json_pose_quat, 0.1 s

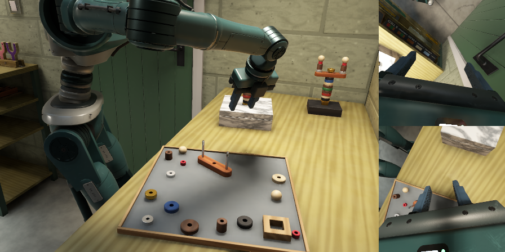R 465 -249 149, -11 49 -87, 97 23 0, 48. L 330 350 305, 0 0 -100, 0 100 0, 110. Base. Camera 220 -1041 436, 11 91 -40, 99 -12 1
{"right": {"position": [0.465, -0.249, 0.149], "rotation": [0.200, -0.600, -0.757, -0.162], "gripper": 0.048}, "left": {"position": [0.330, 0.350, 0.305], "rotation": [0.000, -0.001, 1.000, 0.000], "gripper": 0.110}, "base": [0.000, 0.000, 0.000]}

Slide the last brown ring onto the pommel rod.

{"right": {"position": [0.438, -0.296, 0.142], "rotation": [0.201, -0.607, -0.751, -0.164]}}
